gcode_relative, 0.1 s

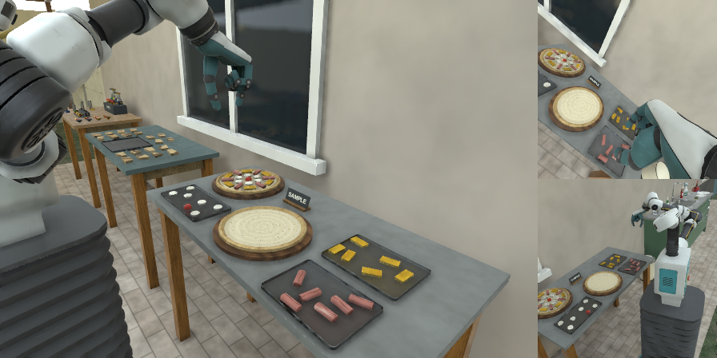R 329 -389 495, 4 2 -100, 100 -6 4, 25, tips 15 19 125, 15 75 125, 6 44 74, -10 40 66, -21 39 60. Base. Camera -121 -905 585, 70 62 -36, 67 -75 0

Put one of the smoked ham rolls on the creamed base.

G91 G1 X12.8 Y-7.9 Z-5.9 A0.7 B-0.9 C-1.6 S24.6
